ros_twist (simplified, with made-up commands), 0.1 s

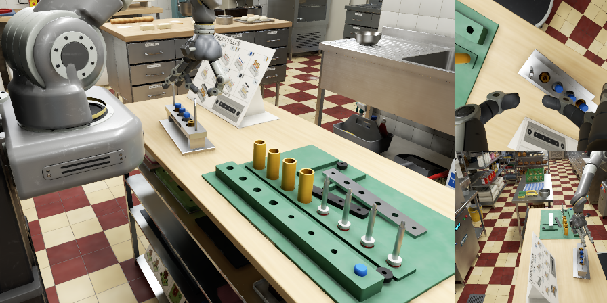R 499 378 1016, -7 -5 -100, -44 90 -1, 36, tips 0 -31 158, 30 124 158, 0 29 160, -30 123 158. Base. Camera -19 -650 1375, 46 78 -44, 86 -51 0

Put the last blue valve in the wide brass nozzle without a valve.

twist: {linear: {x: 0.028, y: -0.262, z: 0.056}, angular: {x: 0.02, y: -0.03, z: -0.99}}
gripper: {position: 0.037}
thumb: {thumb_x: 0.000, thumb_y: 0.000, thumb_z: 0.000}
index: {index_x: 0.000, index_y: 0.000, index_z: 0.000}
middle: {middle_x: 0.000, middle_y: 0.000, middle_z: 0.000}
ring: {ring_x: 0.000, ring_y: 0.000, ring_z: 0.000}
cmd_vel: {linear: {x: 0.000, y: 0.000}, angular: {z: 0.00}}
